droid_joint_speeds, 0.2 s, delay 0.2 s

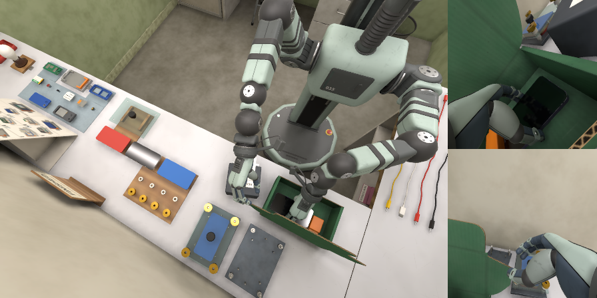R joints 154 15 8 88 -4 -10 27, 660 -179 228, 35 57 -74, 92 -36 17, 28, tips 13 19 104, 20 60 105, 5 59 105, -8 34 56. L joints 104 1 84 61 70 16 -37, 621 -24 15, 0 0 -100, -99 10 0, 67, tips 13 -1 104, 20 -81 105, 5 -81 105, -9 -37 47. Torso joints 561. Base. Camera 740 -191 809, -29 -18 -94, -39 92 -6

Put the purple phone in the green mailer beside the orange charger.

[0.00, 0.00, 0.00, 0.00, 0.00, 0.00, 0.00, 0.66, 0.000, 0.000, 0.000, 0.000, 0.000, 0.000, 0.000, 0.000, 0.000, 0.000, 0.000, 0.000, 0.00, 0.00, 0.00, 0.00, 0.00, 0.00, 0.00, 0.00, -0.001, 0.038, -0.005, 0.000, -0.022, -0.005, 0.000, -0.038, 0.000, 0.000, 0.008, 0.018, 0.000, 0.000, 0.000, 0.00]
